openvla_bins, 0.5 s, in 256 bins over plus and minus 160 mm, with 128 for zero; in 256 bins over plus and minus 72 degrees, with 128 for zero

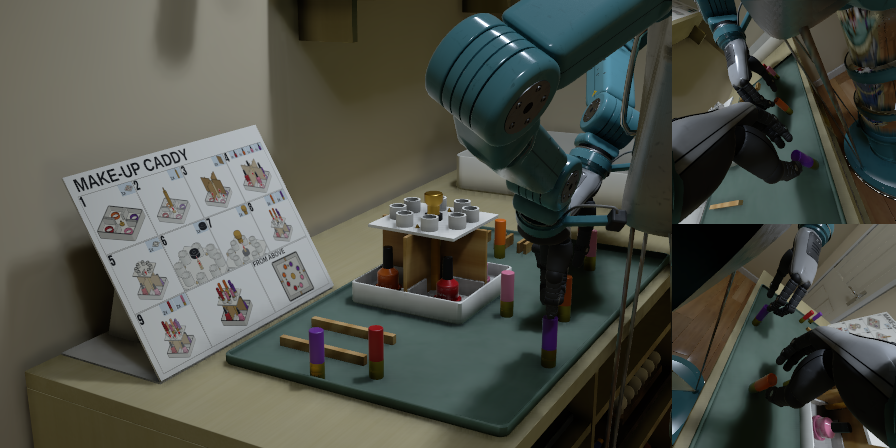R 338 57 1415, 2 96 29, -80 19 -57, 36, tips 15 21 124, 24 72 125, 6 72 125. L 283 101 1264, 2 96 29, -22 28 -93, 32, tips 15 -23 124, 24 -70 125, 6 -70 125. Base. Camera 562, -2 -96 -28

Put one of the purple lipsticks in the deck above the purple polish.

128 128 128 128 128 128 96 128 128 128 128 128 128 128 128 128 127 146 133 128 128 128 58 128 124 128 128 133 128 128 134 128 128 128 128
